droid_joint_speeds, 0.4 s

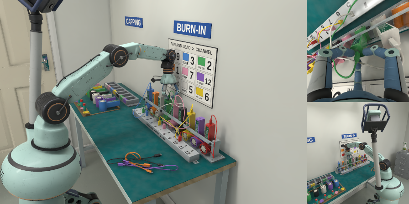R joints -10 44 49 -11 81 -18, 612 71 168, -5 -16 -99, 86 50 -12, 22, tips 0 -18 133, 19 11 135, -16 9 133. Torso joints 208. Base. Camera -135 -1077 683, 45 81 -37, 87 -49 -1

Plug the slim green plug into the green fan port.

[0.10, -0.17, 0.16, 0.24, -0.14, -0.12, 0.95, 0.000, 0.017, 0.000, -0.023, -0.014, -0.005, 0.015, -0.011, 0.001, 0.000, 0.000, 0.000, 0.000]
